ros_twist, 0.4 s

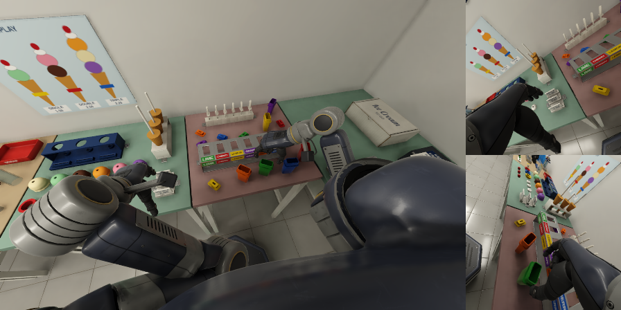R 356 -265 938, 0 0 -100, 64 77 0, 46, tips 15 5 124, 15 88 125, 6 44 74, -10 40 66, -21 39 60. L 327 117 1025, 0 0 -100, -100 0 0, 96, tips 15 12 123, 21 -106 124, 4 -106 125, -13 -107 122, -28 -104 102. Base. Camera 100 -28 1421, 54 -20 -82, -36 -93 0

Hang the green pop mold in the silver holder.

right_twist: {linear: {x: -0.002, y: -0.002, z: -0.062}, angular: {x: -0.01, y: -0.02, z: 0.02}}
right_gripper: {position: 0.035}
right_thumb: {thumb_x: 0.000, thumb_y: 0.016, thumb_z: 0.000}
right_index: {index_x: 0.000, index_y: -0.025, index_z: 0.000}
right_middle: {middle_x: 0.000, middle_y: 0.000, middle_z: 0.000}
right_ring: {ring_x: 0.000, ring_y: 0.000, ring_z: 0.000}
right_little: {little_x: 0.000, little_y: 0.000, little_z: 0.000}
left_twist: {linear: {x: 0.001, y: 0.001, z: -0.001}, angular: {x: 0.00, y: 0.00, z: 0.00}}
left_gripper: {position: 0.096}
left_thumb: {thumb_x: 0.000, thumb_y: 0.000, thumb_z: 0.000}
left_index: {index_x: 0.000, index_y: 0.000, index_z: 0.000}
left_middle: {middle_x: 0.000, middle_y: 0.000, middle_z: 0.000}
left_ring: {ring_x: 0.000, ring_y: 0.000, ring_z: 0.000}
left_little: {little_x: 0.000, little_y: 0.000, little_z: 0.000}
cmd_vel: {linear: {x: 0.000, y: 0.000}, angular: {z: 0.000}}
